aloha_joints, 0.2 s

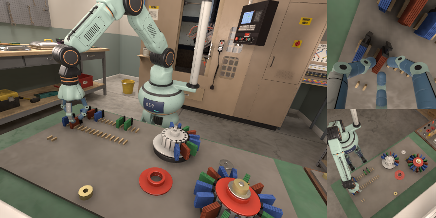R joints 19 38 90 4 45 -111, 503 -175 856, -1 1 -100, 1 100 1, 24, tips 0 -20 146, 17 10 147, -18 10 147. Torso joints 253. Base. Camera 971 350 1208, -88 -26 -40, -33 94 11
[0.323, 0.657, 1.566, 0.073, 0.783, -1.937, 0.17, 0.000, -0.020, 0.146, 0.017, 0.010, 0.147, -0.018, 0.010, 0.147, 0.253, 0.000, 0.000, 0.000]

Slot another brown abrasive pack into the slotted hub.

[0.322, 0.665, 1.568, 0.073, 0.771, -1.936, 0.11, 0.000, -0.015, 0.146, 0.013, 0.007, 0.147, -0.013, 0.007, 0.147, 0.253, 0.000, 0.000, 0.000]
